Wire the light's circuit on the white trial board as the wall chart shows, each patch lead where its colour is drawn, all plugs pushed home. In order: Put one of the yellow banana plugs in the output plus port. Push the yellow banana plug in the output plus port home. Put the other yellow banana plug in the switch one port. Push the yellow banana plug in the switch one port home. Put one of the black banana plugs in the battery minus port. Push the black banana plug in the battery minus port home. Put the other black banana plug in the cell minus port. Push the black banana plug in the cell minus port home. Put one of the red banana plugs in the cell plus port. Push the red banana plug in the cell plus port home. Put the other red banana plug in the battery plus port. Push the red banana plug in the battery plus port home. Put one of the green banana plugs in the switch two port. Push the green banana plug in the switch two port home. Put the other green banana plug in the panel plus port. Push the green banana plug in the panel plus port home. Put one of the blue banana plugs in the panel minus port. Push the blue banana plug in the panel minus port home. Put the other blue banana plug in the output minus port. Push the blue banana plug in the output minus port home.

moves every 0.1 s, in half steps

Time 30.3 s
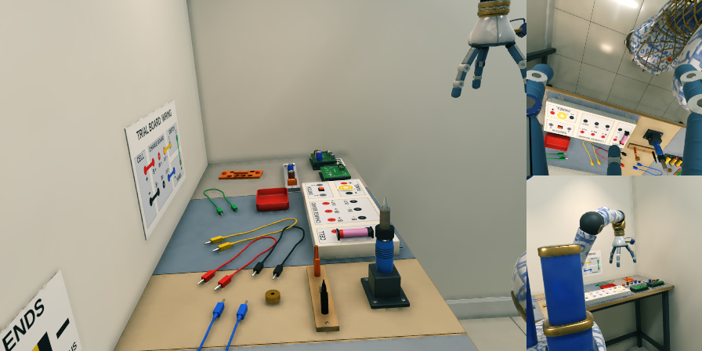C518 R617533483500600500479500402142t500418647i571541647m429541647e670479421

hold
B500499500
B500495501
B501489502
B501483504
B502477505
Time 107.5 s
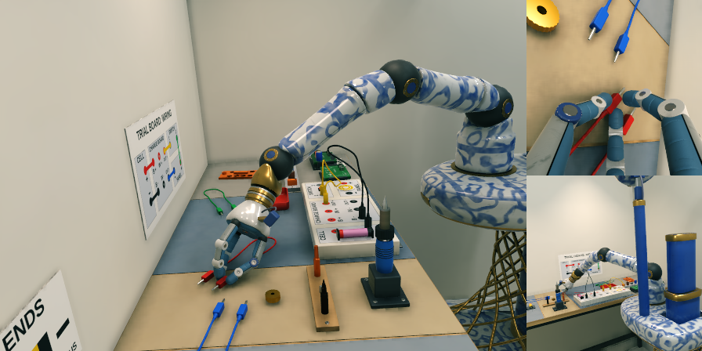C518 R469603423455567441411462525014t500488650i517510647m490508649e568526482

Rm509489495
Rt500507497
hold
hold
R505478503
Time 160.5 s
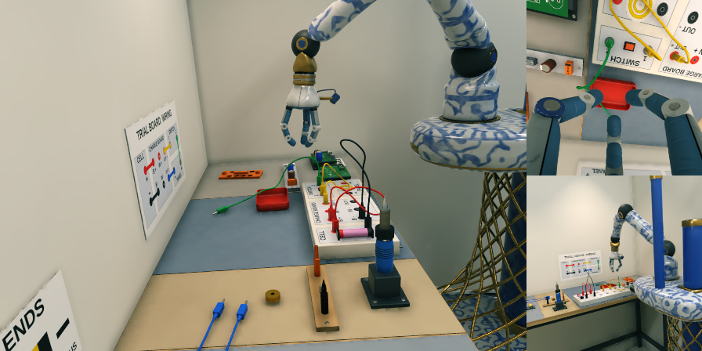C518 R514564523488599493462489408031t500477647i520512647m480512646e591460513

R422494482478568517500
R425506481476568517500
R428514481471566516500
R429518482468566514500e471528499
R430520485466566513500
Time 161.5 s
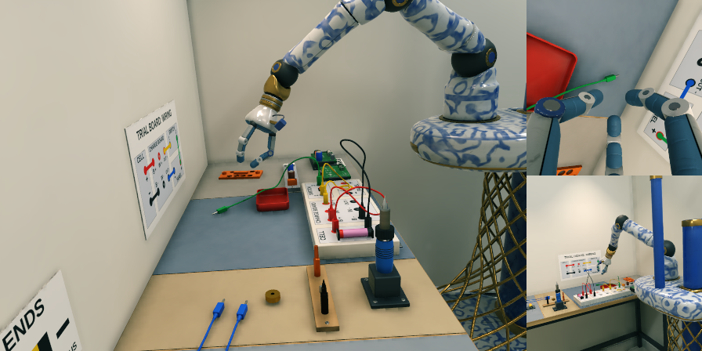C518 R476573513450583473413452515031t500477647i520512647m480512646e575476515

R433552484452554505500
R436564487452552503500
R448576490459542503500
R464584492470528504500
R481578496483516503500
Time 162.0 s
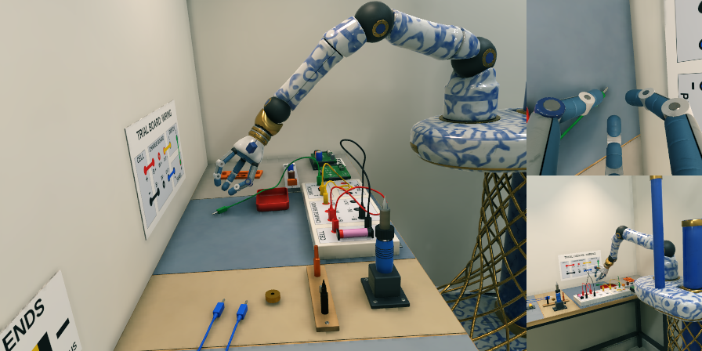C518 R462591510438571467428464559031t500477647i520512647m480512646e564492521

R493564500
R500540500
R502520501
hold
hold
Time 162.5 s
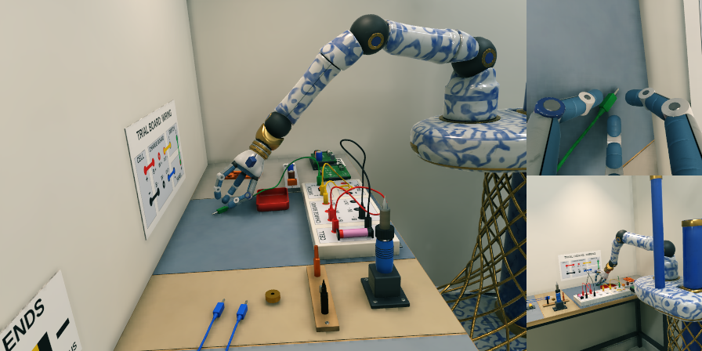C518 R462598510437571467429464560031t500477647i520512647m480512646e562499522

Rt500501500i500499500
R497500500t500502500i499499500m501500500
R494502501t500508497i491495496m509495496
R493504503t500503500i498499500m502499500
R493504503502498501500t500505498i494497498m505497498
R492506501t500510496i489493495m511494495
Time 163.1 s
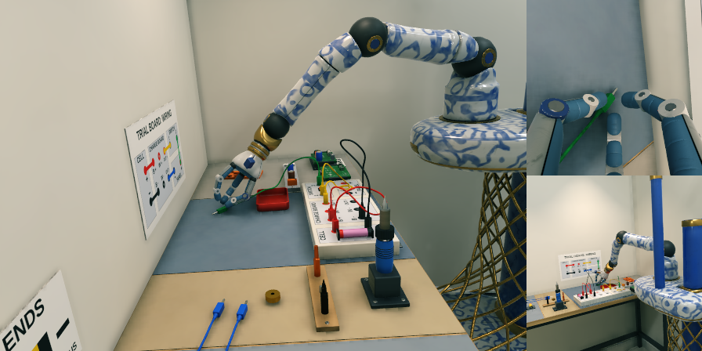C518 R460599510437571467428464559019t500483645i515509645m485509645e561501522

R492506501t500498500i502501501m499501501
R494506501t500495502
R497508500m493504504
R498510499
R500510500
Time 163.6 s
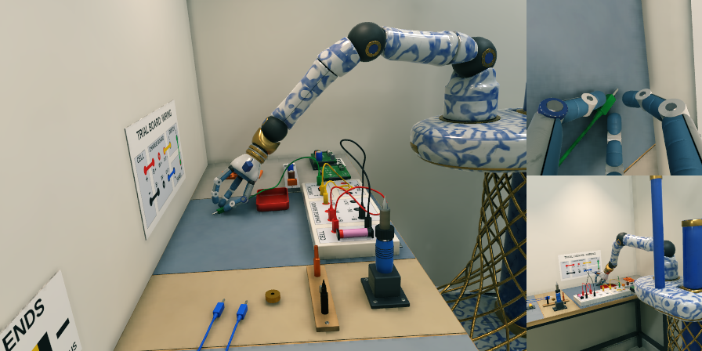C518 R459601510437570467428464559023t500480646i517510646m483510646e560504523

R502510501
R502512501
R500512500
R500510500e499514492
R499498502e502496501
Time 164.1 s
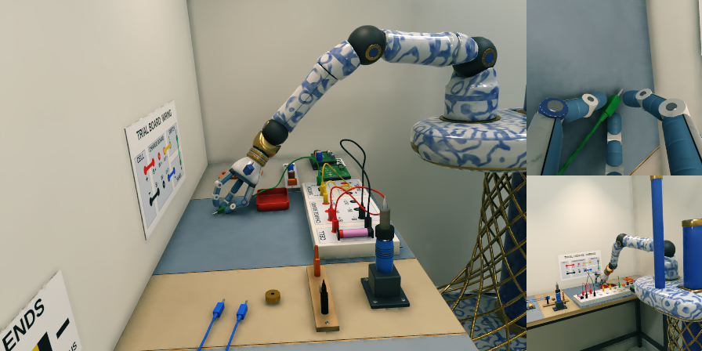C518 R460603510437570467428464559022t500482645i517510646m483510647e560506522

Re498496506
R499498502t500498501
hold
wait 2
Rt500506500m508495500
Rt500513501
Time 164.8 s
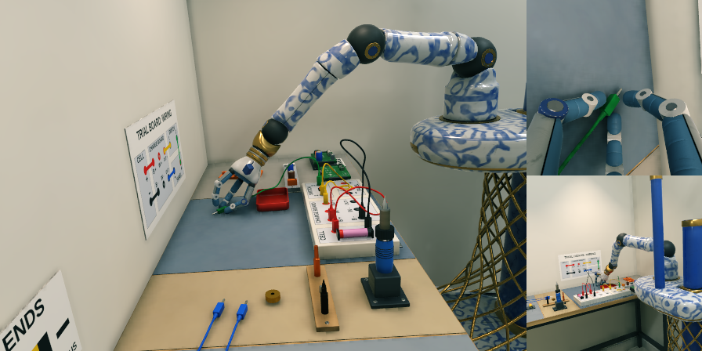C518 R459603511437570467428464559022t500481646i517510646m484509647e560505523

Rt500512501
Rm505497499
Rm509493497
Rm511489495
hold
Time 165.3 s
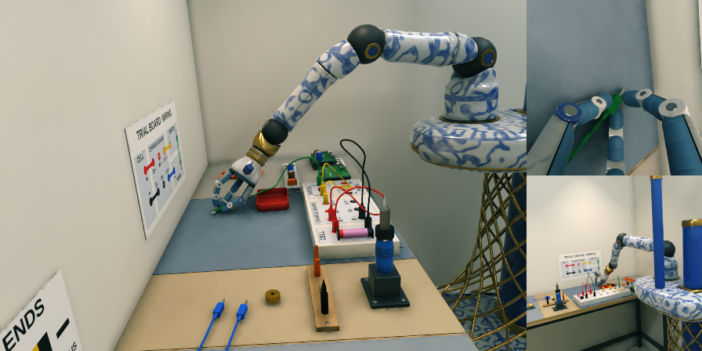C518 R459603511437570467428464559014t500488649i517510646m489509649e560505523

Rm508490496
Rt500507497
Rm506491496
hold
hold
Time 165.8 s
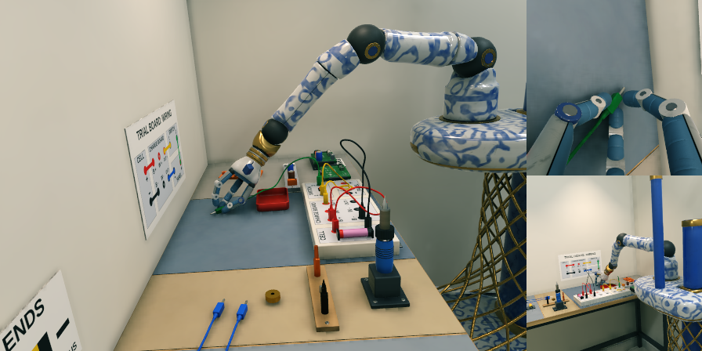C518 R459603511437570467428464559014t500488650i517510646m490509649e560505523

R502470501503498500500
R506438502507498500500
R517406500520492502500
R529390501535486503500
R535382503545480502500e560408447
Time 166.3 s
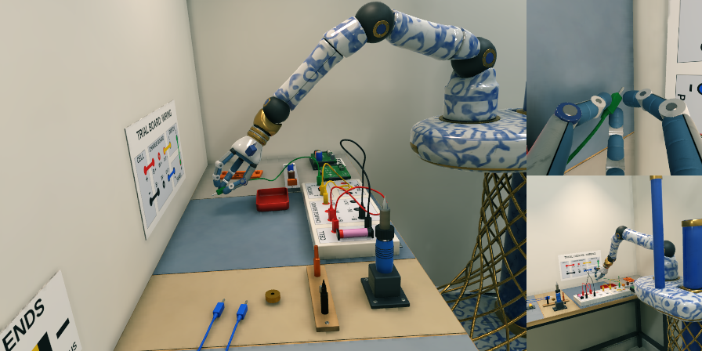C518 R463586511438574474426455550014t500488650i517510646m490508649e566490519

R539384503550478501500e568422435
R545390502554476499500e575436428
R551396504558474497500
R563404505559474493500
R573414508560472491500
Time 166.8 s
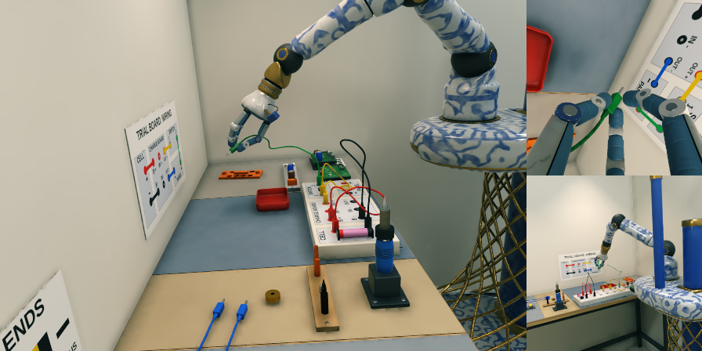C518 R475558513442581497419442506014t500488650i517510646m490508649e585473503

R585430508560470488500
R594446510559470483500e588484438
R602464511558470480500e587494439
R606474509558470477500
R611486510555472475500
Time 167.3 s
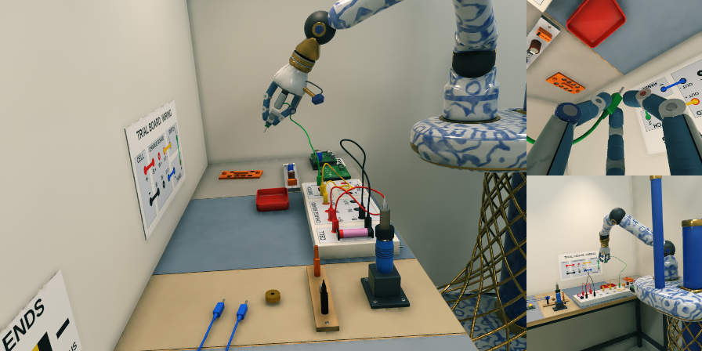C518 R500545516450583524418463457014t500488650i517510646m490508649e607467489

R612494511552472471500
R614500512551472470500
R616502513548474467500e586512465
R618512513545476468500e584516468
R617526512539478469500e580518473
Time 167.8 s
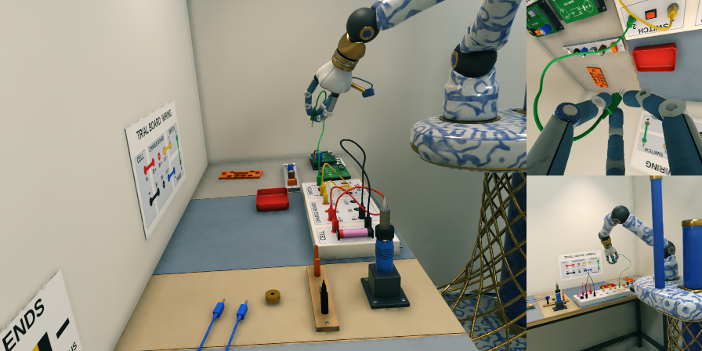C518 R530546519462580547428507431014t500488650i517510646m490508649e629468480

R608550513530484475500
R597574512521490481500
R572598509
R547614506503498495500
R525614503e479556468
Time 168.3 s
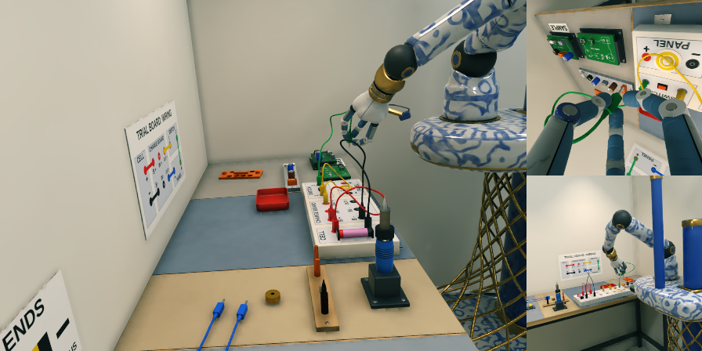C518 R552566522467576557437527427014t500488650i517510646m490509649e640476474

R512604501
R503582500
R500558500
R500530500498500499500
hold
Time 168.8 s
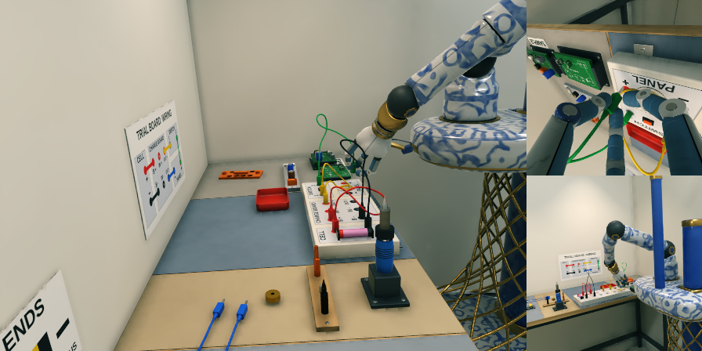C518 R553585522468576557437528427014t500488650i517510646m490509649e634487468

hold
hold
R500500500
hold
hold
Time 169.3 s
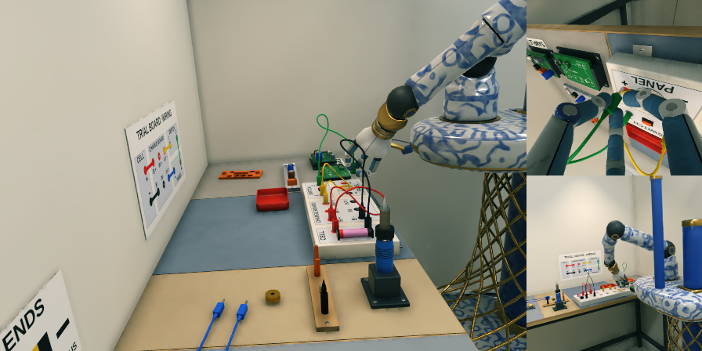C518 R553586522468576557437528427014t500488650i517510646m490509649e633487468

R500500500
R497506500
R496512499
R493514500
R490510503
R487506505
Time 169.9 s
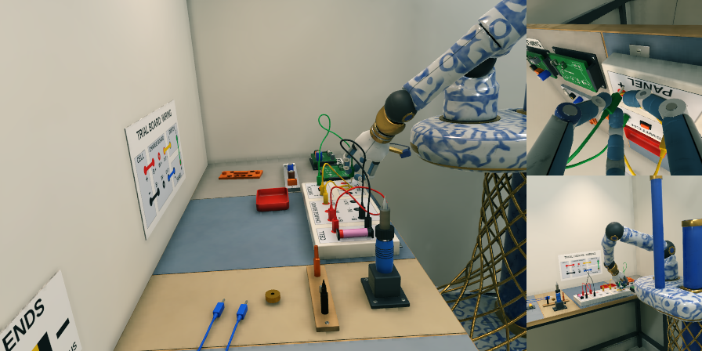C518 R552588522468576557437528427014t500488650i517510646m490509649e631489468

R487504505
R485502504
R484500506
R481498509
R481498509
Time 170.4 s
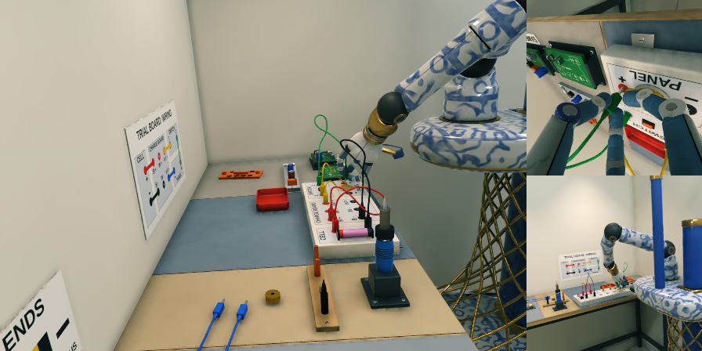C518 R547589524468576557437528427014t500488650i517510646m490509649e627489468

R483498507
R481500506
R481500506
R483498507
R487498505
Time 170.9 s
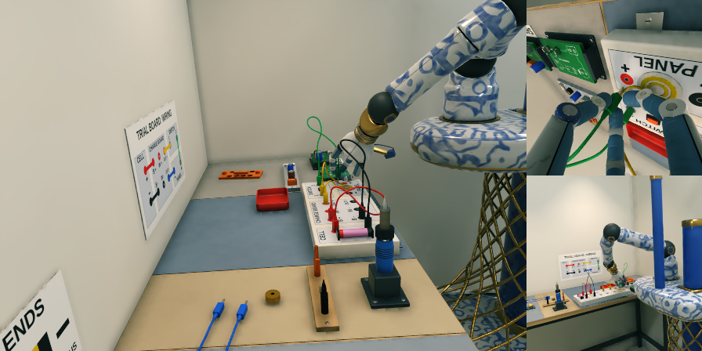C518 R543588526468576557437528427014t500488650i517510646m490509649e622490469

R489498505
R493498503
R498498499
R510498497
R519496494
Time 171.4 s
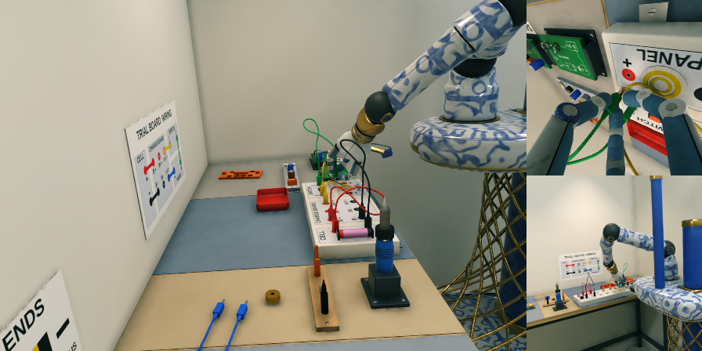C518 R542588526468576557437528427014t500488650i517510646m490509649e621489469

R523492492
R522490493
R517492493
R513492495
hold
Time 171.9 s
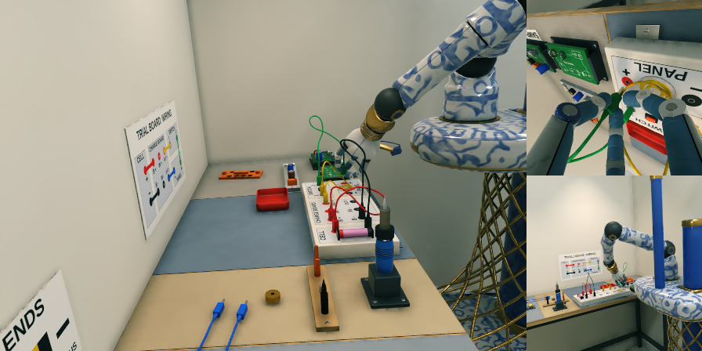C518 R547586524468576556437528427014t500488650i517510646m490509649e627487469

hold
R500500500
hold
hold
R502500501500490500500
R504502501500478500500
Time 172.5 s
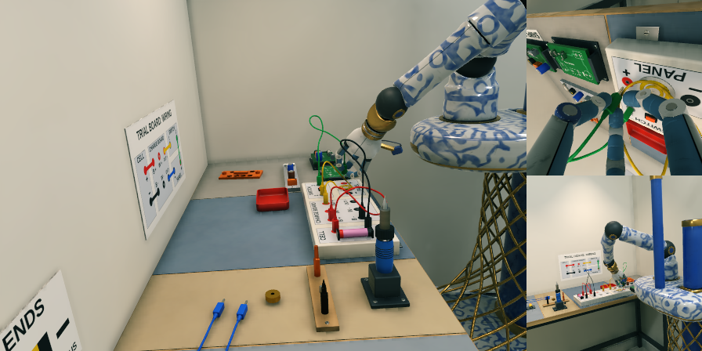C518 R547586524467576556439528426014t500488650i517510646m490509649e627487469

R507502500500472500500
R506502499500472500500
R504502498500482500500
hold
hold
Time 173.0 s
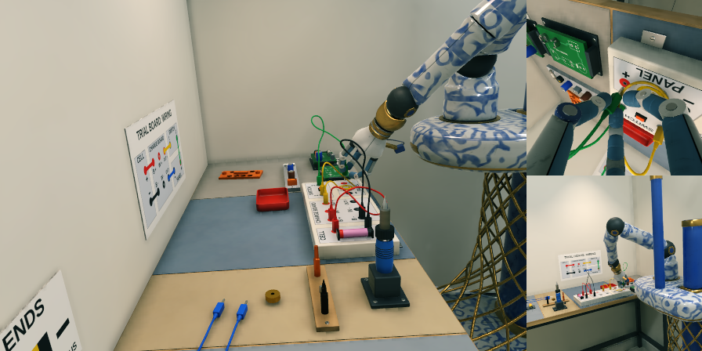C518 R548587524457576549453528416014t500488650i517510646m490509649e629482471

hold
hold
R502500504494500501500
R503502507492500501500
R501506506492500501500
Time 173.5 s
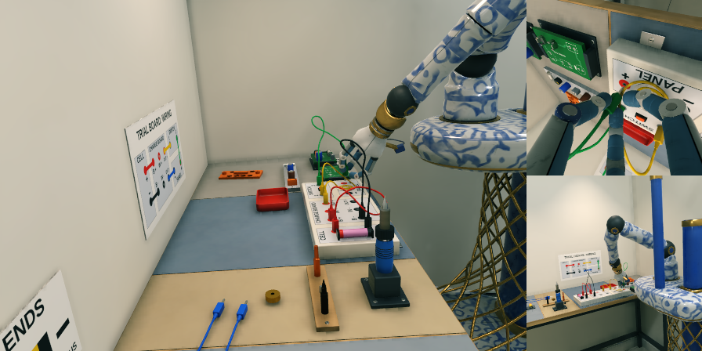C518 R548587524457578546453524415014t500488650i517510646m490509649e627480472

R498508503
R496508502
R496506502
R496506502
R496506502
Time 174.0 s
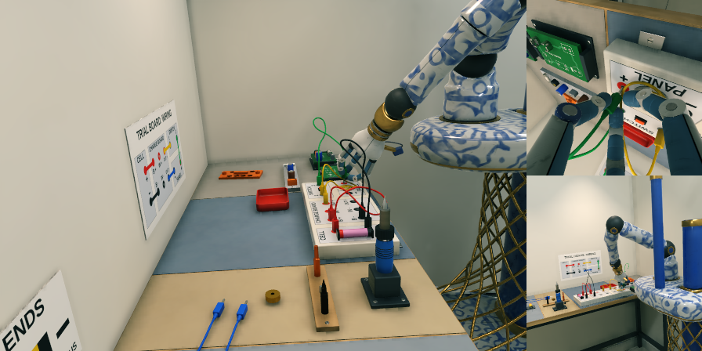C518 R547589525457578545453523415014t500488650i517510646m490509649e625480473

R499506502496500495500
R500506500491500489500
R499506502483500483500
R498506503478500479500
R497506505479500478500
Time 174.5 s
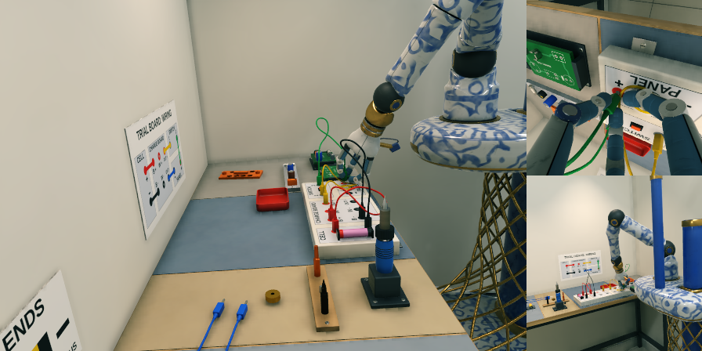C518 R547591525467588535456519412014t500488650i517510646m490508649e613471483

R496504502482498480500
R497500500486500488500
R500500500493500495500
R500502500
hold
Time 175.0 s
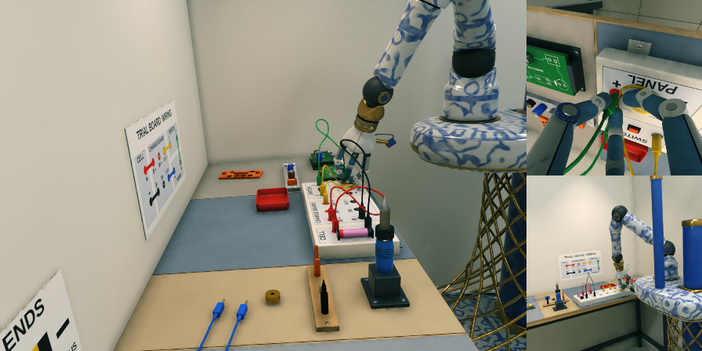C518 R547591525474592529457516411015t500487650i517510646m490508649e605464493

hold
hold
R500500500493500493500t500506498m505493497
R499498502486500488500t500502499m502497499
R498496506481500482500t500499500m500501500
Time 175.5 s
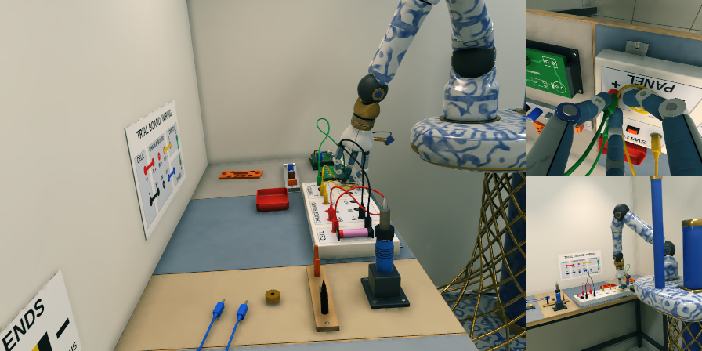C518 R547591525479595523458513410015t500487650i517510646m489508649e601462499

R497496505478500479500t500499500i501501500m499501500e453474584
R493492507475500477500t500498500i502501500m498501500
R491488509475500477500t500498499i503502500
R491482509477500481500t500495499i505503500m495502499
R493482507482500485500t500490498i509505500m491503498
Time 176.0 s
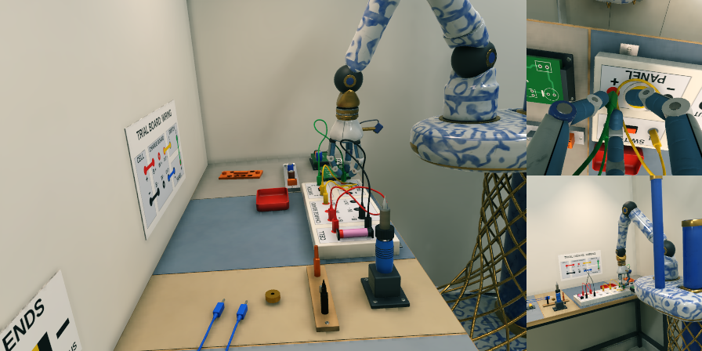C518 R546588526497600503459502409024t500482649i521512646m486510649e591457520

R495486507t500493498i507504500m493502498
R497490505495500497500i504502500
Rt500500499i499500500m499500499
R499498502t500501499i497498500
Ri496498500
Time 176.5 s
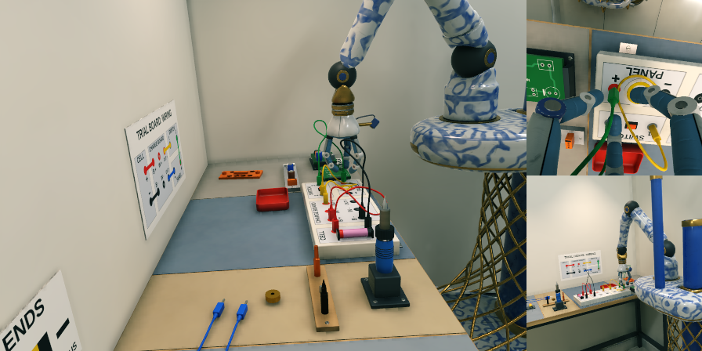C518 R545586527500600500460500409033t500477647i525514646m481512647e590456524

Ri496498501m500499500
R500502500i496498500
R500512503i496497500
R499522504i497498500
R498524503500492500500
